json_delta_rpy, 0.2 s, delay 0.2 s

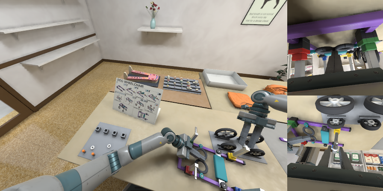R 335 -556 166, -59 24 -77, -38 -93 0, 30. L 299 -353 43, -33 -81 -48, 93 -38 0, 0. Base. Head 0 43. Camera 137 -4 712, 73 0 -68, 0 -100 0

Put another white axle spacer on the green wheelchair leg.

{"right": {"position": {"x": 11.2, "y": 43.1, "z": 17.1}, "rotation": {"roll": 5.5, "pitch": -2.7, "yaw": 5.5}, "grip": 0.27}, "left": {"grip": 0.04}}
